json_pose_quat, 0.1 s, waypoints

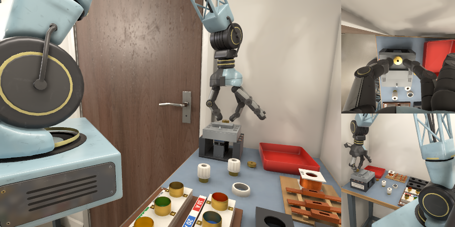R 643 83 139, 11 3 -99, 51 -86 3, 24, tips 0 -25 176, 30 122 159, 0 23 178, -30 124 157. Camera 88 -397 264, 53 83 -17, 84 -54 0
{"arm": {"position": [0.643, 0.083, 0.139], "rotation": [0.002, -0.963, -0.264, -0.059], "gripper": 0.024, "thumb": [0.000, -0.025, 0.176], "index": [0.030, 0.122, 0.159], "middle": [0.000, 0.023, 0.178], "ring": [-0.030, 0.124, 0.157]}}

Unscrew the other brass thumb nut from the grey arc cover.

{"arm": {"position": [0.643, 0.083, 0.142], "rotation": [-0.017, -0.999, 0.048, -0.020], "index": [0.030, 0.124, 0.158], "middle": [0.000, 0.024, 0.178]}}
